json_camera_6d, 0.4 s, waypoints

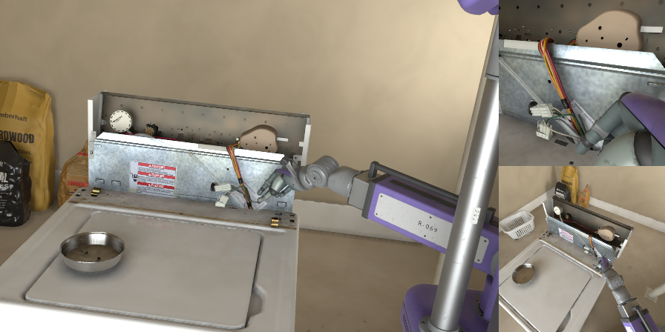R 33 82 1615, -71 63 30, -1 -44 90, 10, tips 15 27 122, 15 68 123, 6 36 87, -9 31 78, -18 32 69. Camera 1636, 9 -93 -35
{"arm": {"position": [0.033, 0.082, 1.615], "rotation": [-0.701, -0.636, -0.322, -0.011, -0.442, 0.897], "gripper": 0.010, "thumb": [0.015, 0.027, 0.122], "index": [0.015, 0.068, 0.123], "middle": [0.006, 0.036, 0.087], "ring": [-0.009, 0.031, 0.078], "little": [-0.018, 0.032, 0.069]}}

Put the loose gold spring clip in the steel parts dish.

{"arm": {"position": [0.066, 0.109, 1.629], "rotation": [-0.770, -0.579, -0.267, 0.010, -0.429, 0.903], "gripper": 0.035, "thumb": [0.015, 0.009, 0.122], "index": [0.015, 0.086, 0.123], "middle": [0.006, 0.036, 0.087], "ring": [-0.009, 0.031, 0.078], "little": [-0.018, 0.033, 0.071]}}
